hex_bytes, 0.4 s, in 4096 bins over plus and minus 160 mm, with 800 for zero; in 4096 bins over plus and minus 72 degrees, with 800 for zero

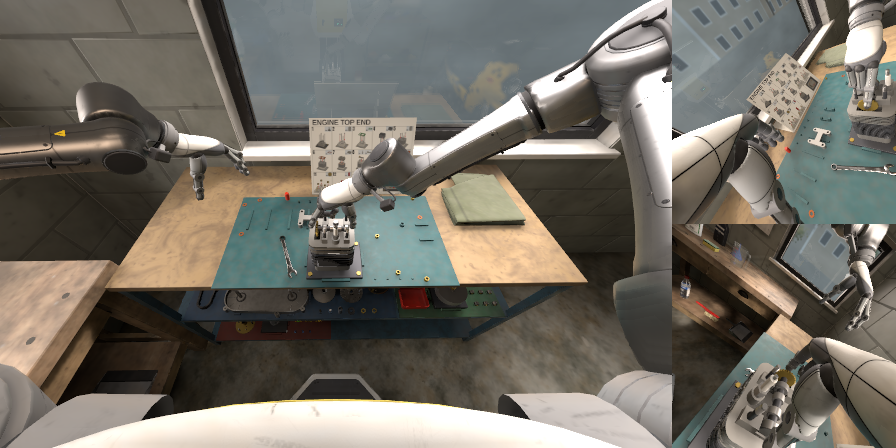R -10 473 388, -8 100 1, -100 -8 2, 66, tips 9 -5 134, 17 108 135, 7 46 78, -11 45 68. L -286 373 446, 0 100 0, -58 0 -81, 104, tips 8 13 132, 25 -115 134, 7 -115 134, -11 -116 130. Base. Head 0 50. Camera 670, 0 77 64, 100 0 0

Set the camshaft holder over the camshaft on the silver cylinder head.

8088186D68008008005B88008008008008008008008008008027EF80A800800800800800800000800800800800800800800800800800800800800800800800800
